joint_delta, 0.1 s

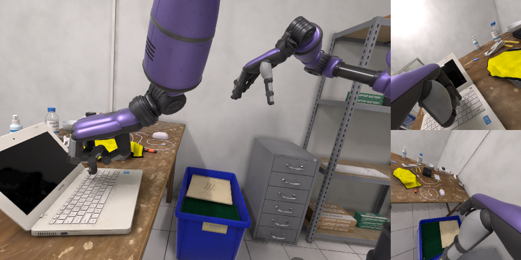R joints 109 11 -82 108 69 -100 93, 660 68 333, 0 0 -100, 100 0 0, 168, tips 26 -19 216, 37 182 218, 7 183 219, -22 184 213, -49 181 180. L joints -41 130 7 108 45 -54 133, 769 755 58, 18 12 -98, -55 -81 -20, 0, tips 37 -77 140, 31 -83 218, 10 -77 130, -17 -70 116, -39 -68 104. Torso joints 397. Camera 172 932 350, 68 -70 -22, -69 -71 13

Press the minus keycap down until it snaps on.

R499500500499501500499500 L487497503500481499519500t500500500i500498501m500500500r500500500l500500500 T501
